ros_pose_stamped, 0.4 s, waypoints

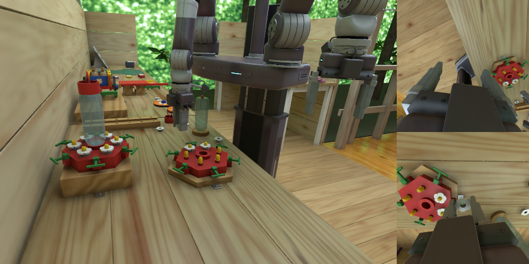R 317 -27 118, 0 -1 -100, -19 -98 1, 36. L 236 424 266, 1 1 -100, 57 -82 0, 94. Base. Camera 819 589 405, -64 -67 -37, -73 68 4
right_pose: {position: {x: 0.3172, y: -0.0272, z: 0.1176}, orientation: {x: 0.995, y: -0.096, z: -0.001, w: 0.005}}
right_gripper: {position: 0.0357}
left_pose: {position: {x: 0.2356, y: 0.4240, z: 0.2665}, orientation: {x: -0.954, y: -0.300, z: -0.005, w: 0.001}}
left_gripper: {position: 0.0940}
base: {forward: 0.0000, left: 0.0000, turn_left: 0.000}

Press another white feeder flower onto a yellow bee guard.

right_pose: {position: {x: 0.3652, y: 0.0554, z: 0.1137}, orientation: {x: 0.996, y: 0.086, z: -0.001, w: 0.002}}
right_gripper: {position: 0.0013}
left_pose: {position: {x: 0.2361, y: 0.4243, z: 0.2661}, orientation: {x: -0.954, y: -0.300, z: -0.005, w: 0.001}}
base: {forward: 0.0008, left: 0.0000, turn_left: 0.000}
